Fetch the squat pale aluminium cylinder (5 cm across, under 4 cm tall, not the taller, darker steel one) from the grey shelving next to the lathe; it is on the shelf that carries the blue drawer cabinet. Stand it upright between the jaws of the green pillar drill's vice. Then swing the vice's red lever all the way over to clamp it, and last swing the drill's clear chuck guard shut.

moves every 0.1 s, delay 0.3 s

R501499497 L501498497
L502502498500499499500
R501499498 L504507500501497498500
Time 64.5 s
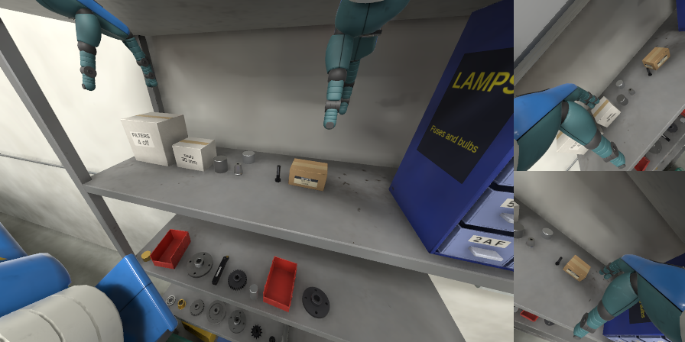C530 R530512322500600500543500590096t515488623i521606624m504606625e586487252 L434502347500600500457500410096t515512623i521394624m504394625e389520294 E526530

L506517502501494496500
L509526503501491494500
L512535506501488491500
L515539509502486490500t500499500i500501500m500501500
L518538512502485489500t500489501i500512501m500512500
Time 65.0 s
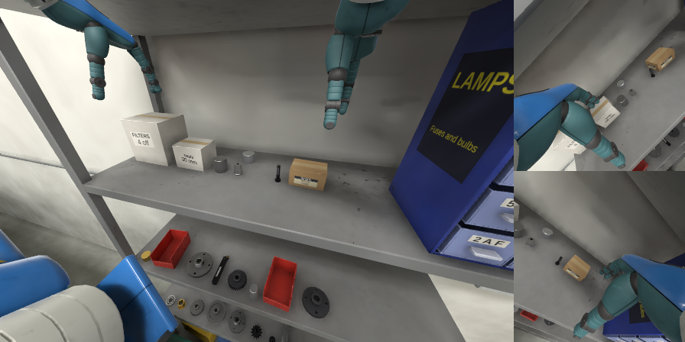C530 R530512322500600500543500590096t515488623i521606624m504606625e585487252 L437509348505600501464503407096t515512623i521394624m504394625e386525291 E526530

L520533516502485488500i500512501
L522526521502485488500t500492501i500507501m500512500
L524521525502484489500t500494500i500504500m500505500
L526518527502484489500m500501500
L526517527502485489500t500486501i500509500m500502500
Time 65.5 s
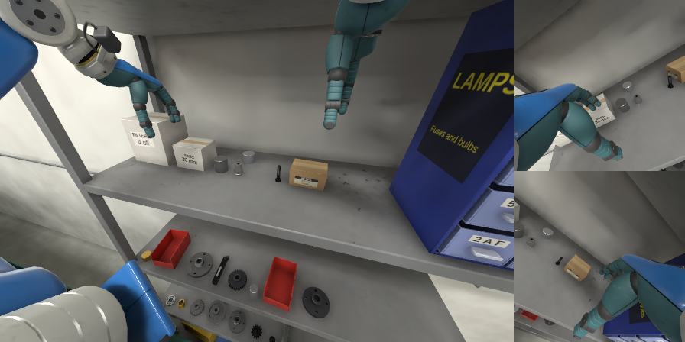C530 R530512322500600500543500590096t515488623i521606624m504606625e586487252 L446527357523597508491510401081t515502624i521406625m504405625e382533286 E526530

L525517527502485488500t500495500i500502500m500503500
L525516526502484488500t500501500i500499500m500501500
L525516526502484488500i500497500
L525516527502484489500
L525517527502484489500
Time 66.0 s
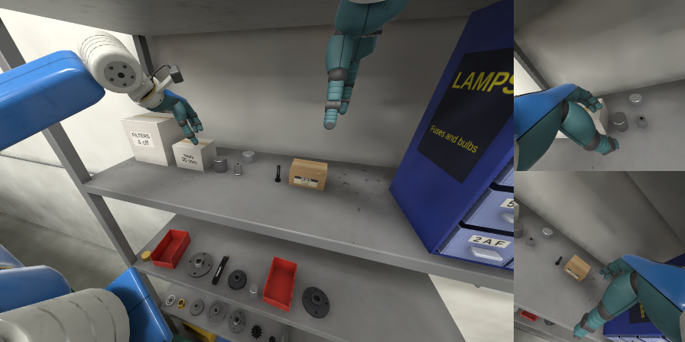C530 R530512322500600500543500590096t515488623i521606624m504606625e585487252 L459537372538590519521511403068t515493625i521410626m504409625e385528291 E526530

L525517527502484489500
L526517527502484488500e521487524
L526517527502484488500e524486525
L524514524503485489500
L521514521502487491500
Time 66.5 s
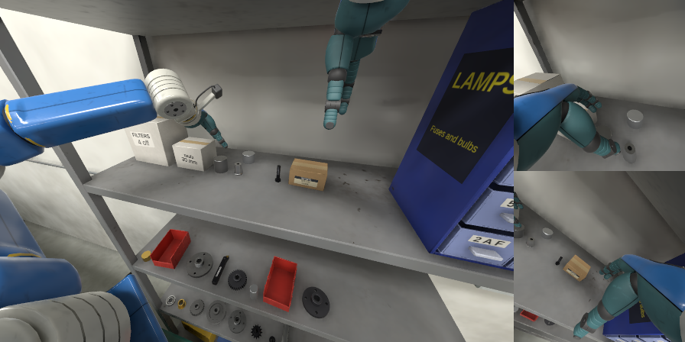C530 R530512322500600500543500590096t515488623i521606624m504606625e585487252 L473547388548581534549507413074t515498625i521409626m504408625e394522303 E526530

L516509515502490493500
L511506510501493495500
L506503504501496497500
hold
hold
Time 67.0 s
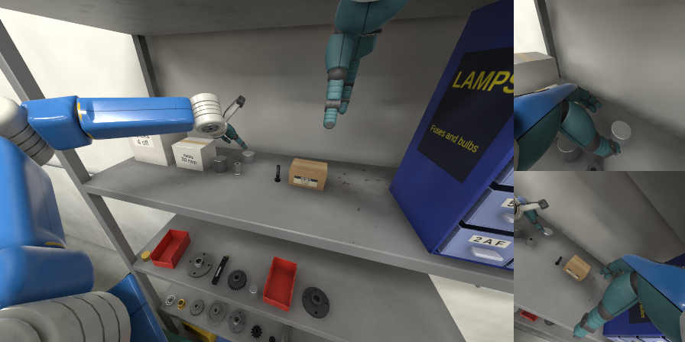C530 R530512322500600500543500590096t515488623i521606624m504606625e585486251 L482553399551572546566501425074t515498625i521409626m504408625e404518312 E526530

hold
hold
hold
hold
L502497498
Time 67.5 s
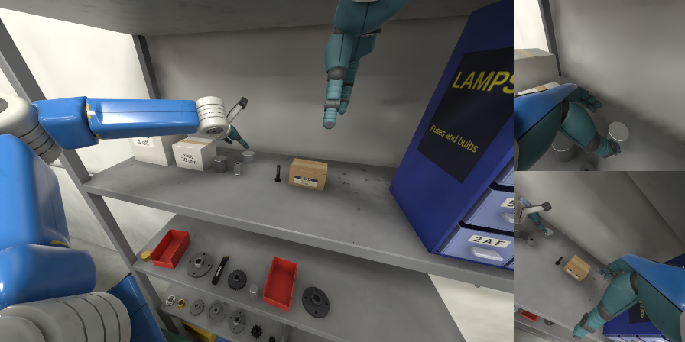C530 R530511322500600500543500590096t515488623i521606624m504606625e585486252 L483553400551572547567500426074t515498625i521409626m504408625e405518313 E526530

L502496497
hold
hold
hold
hold
L502501499
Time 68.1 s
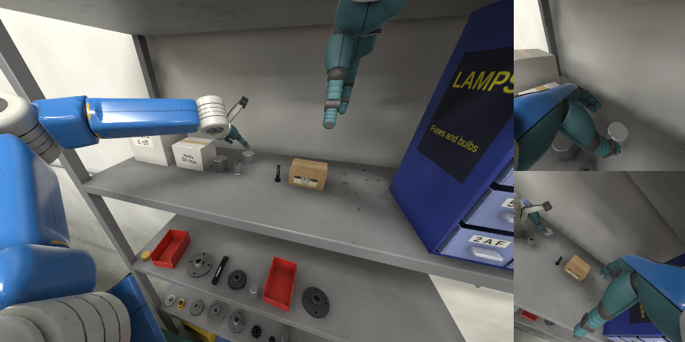C530 R530512322500600500543500590096t515488623i521606624m504606625e585486251 L483553400551572547567500426074t515498625i521409626m504408625e405518313 E526530

L503505501
L505511505
L507516508
L510519510
L511521510
L511519510500499500500e515501513
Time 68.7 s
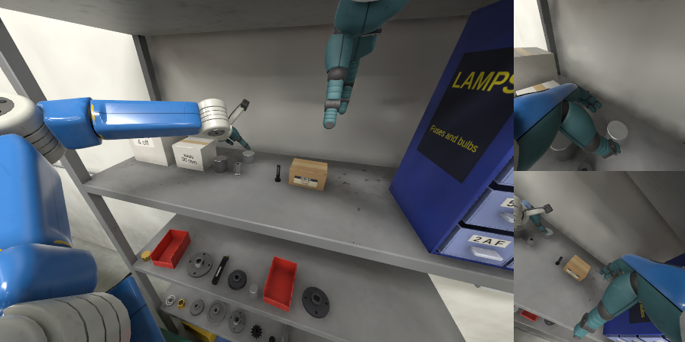C530 R530511322500600500543500590096t515488623i521606624m504606625e585486252 L484556402551572547567500426074t515498625i521409626m504408625e407519316 E526530

L512517509e515500512
L510513507500500500500
L509510505
L506506503
L504503501
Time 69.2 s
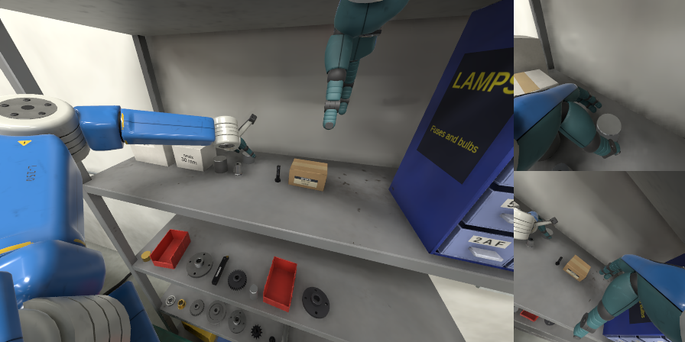C530 R530512322500600500543500590096t515488623i521606624m504606625e585487251 L489567408551572547568500427074t515498625i521409626m504408625e413520321 E526530

hold
hold
L500498498
Lt500489500i500511500m500512500
hold
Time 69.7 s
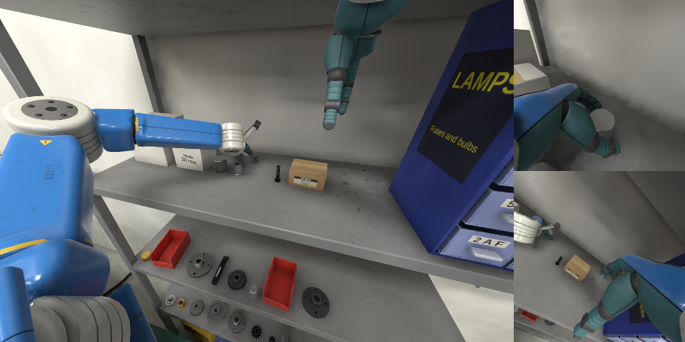C530 R530512322500600500543500590096t515488623i521606624m504606625e585487251 L491570410551572547568500426074t515498625i521409626m504408625e415521323 E526530

Lt500489500i500510500m500512500
Lt500490500i500510500m500507500
Lt500492500i500505500m500505500
Lt500498500i500505500m500499500
Lt500496499i500505499m500503499
Lt501481496i500514497m500508498
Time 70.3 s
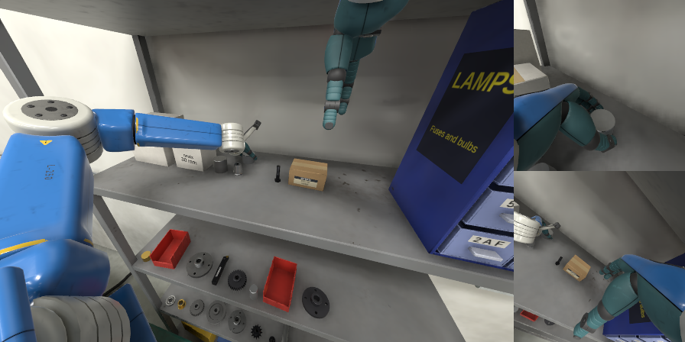C530 R530512322500600500543500590096t515488623i521606624m504606625e585487251 L491570410551572547568500426047t515484625i521423626m504422626e415521323 E526530

Lt502468491i499522494m500513497
Lt503467490m500511497
Lt503469491i499521495m500512497
Lt502472493i499519496
Lt502476494i499517496m501510498
Lt501479496i499515497m501509499
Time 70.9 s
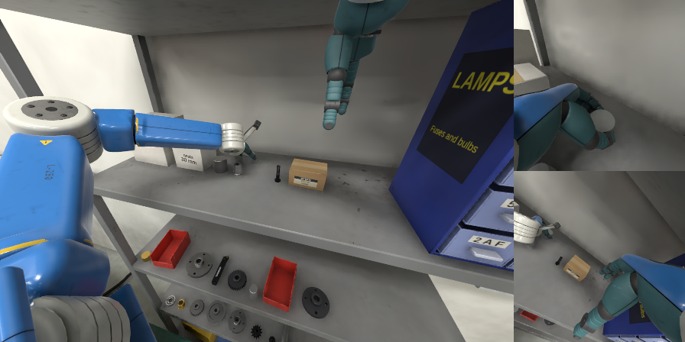C530 R530512322500600500543500590096t515488623i521606624m504606625e585486251 L491570410551572547568500426042t515482624i521426625m504423625e415521323 E526530

Lt501483497i500512498m501507499
Lt500486498i500510498m500506499
Lt500488498i500508499m500505499
Lt500489498i499507499m500504499
hold
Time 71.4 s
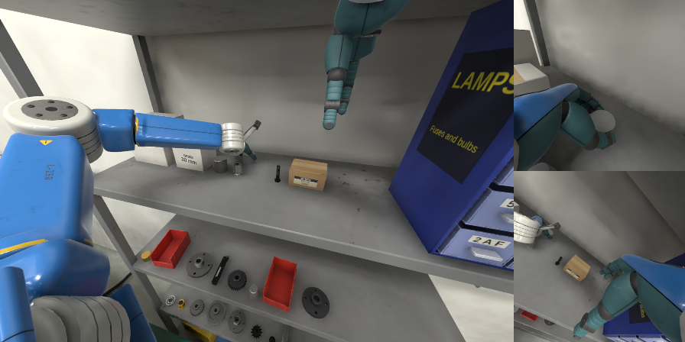C530 R530512322500600500543500590096t515488623i521606624m504606625e585486251 L491570410551572547568500426043t515484624i521426626m504424625e415521323 E526530

Lt501486498i499508499m500505499
Lt501483497i500509498m500506499
Lt501482497i500510498
L500498498
hold
L500495497
L500491497
L499484495
L499478493t502484497
L497470489
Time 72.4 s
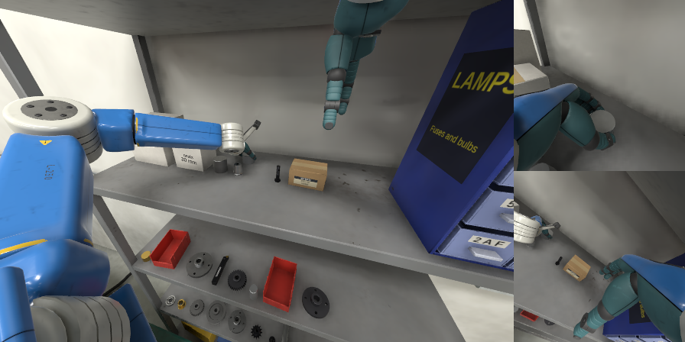C530 R530512322500600500543500590096t515488623i521606624m504606625e585486251 L491570409551572547568500426043t515483624i521427626m504424626e415520323 E526530

L495464485
L493463482e490490487
L493466481
L495473484
L496481488
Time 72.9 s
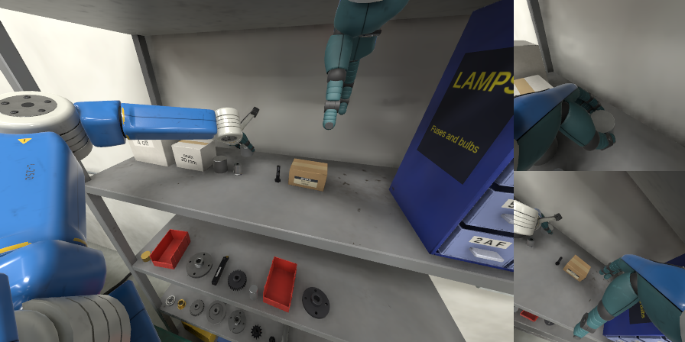C530 R530512322500600500543500590096t515488623i521606624m504606625e585486251 L489557405551572547568500426043t515483624i521427626m504424626e411517318 E526530

L499490494
hold
hold
L501498498
hold
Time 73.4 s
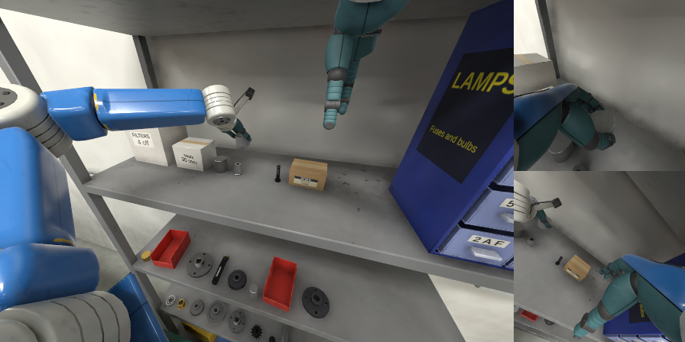C530 R530512322500600500543500590096t515488623i521606624m504606625e585487252 L487548401551572547568500426043t515483624i521427626m504424626e409515315 E526530

hold
hold
L500497496
L501497496
hold
